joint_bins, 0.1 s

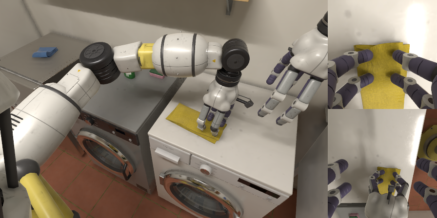R joints 111 10 -80 50 107 -108 -148, 823 -83 250, -4 17 -98, -97 -25 0, 149, tips 29 -87 234, 29 87 235, -29 88 235, -29 -88 234. L joints 104 16 -91 75 -75 99 -115, 753 86 33, -9 1 -100, -99 -10 9, 41, tips 30 34 234, 29 -33 233, -29 -32 233, -29 32 234. Torso joints 440. Camera 230 -129 704, 49 48 -73, 67 -74 -4

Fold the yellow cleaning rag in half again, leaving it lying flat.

128 128 128 127 128 128 128 189 128 128 128 128 128 128 128 128 128 128 128 128 129 130 127 134 124 125 132 64 128 128 128 128 127 128 128 128 128 128 128 128 128
